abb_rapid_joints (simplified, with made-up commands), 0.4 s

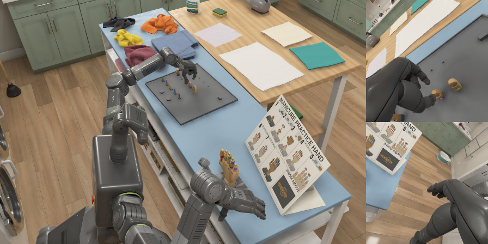R joints 156 69 -86 94 -83 108 -154, 412 -399 323, 0 0 -100, 100 0 0, 96, tips 15 -12 123, 21 106 124, 4 106 125, -13 107 122, -28 104 102. L joints 119 86 -91 74 84 -63 4, 518 649 68, 7 2 -100, -96 -28 -7, 12, tips 15 -28 124, 15 -66 125, 6 -43 74, -10 -40 66, -21 -39 60. Torso joints 145. Base. Camera 146 -986 1296, 14 72 -68, 97 -24 -5
T_ROB_R: MoveAbsJ [156.3,69.3,-86.4,94.0,-82.6,108.3,-153.9], v10, fine, tool0;
T_ROB_R: g_MoveTo 96.0;
T_ROB_R: Set_thumb [15.0,-12.1,123.1];
T_ROB_R: Set_index [21.1,105.7,124.2];
T_ROB_R: Set_middle [4.0,106.3,125.3];
T_ROB_R: Set_ring [-12.5,106.7,121.6];
T_ROB_R: Set_little [-28.1,104.4,102.2];
T_ROB_L: MoveAbsJ [118.9,85.7,-91.4,73.8,84.1,-63.2,4.5], v10, fine, tool0;
T_ROB_L: g_MoveTo 11.5;
T_ROB_L: Set_thumb [14.9,-27.9,124.2];
T_ROB_L: Set_index [15.5,-65.8,125.4];
T_ROB_L: Set_middle [5.9,-43.0,74.2];
T_ROB_L: Set_ring [-9.7,-40.3,66.2];
T_ROB_L: Set_little [-21.1,-39.4,59.8];
Set_torso [145.2];
Set_base [0.0,0.0,0.0];

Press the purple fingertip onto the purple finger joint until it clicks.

T_ROB_R: Set_thumb [14.9,-12.0,123.1];
T_ROB_L: MoveAbsJ [116.4,86.7,-92.4,75.0,84.5,-60.0,5.0], v60, fine, tool0;
T_ROB_L: g_MoveTo 7.3;
T_ROB_L: Set_thumb [14.9,-31.4,124.2];
T_ROB_L: Set_index [15.5,-61.8,125.4];
T_ROB_L: Set_middle [5.9,-43.2,74.4];
T_ROB_L: Set_ring [-9.8,-40.4,66.3];
T_ROB_L: Set_little [-20.8,-39.3,59.8];
Set_base [-0.1,-0.1,0.0];
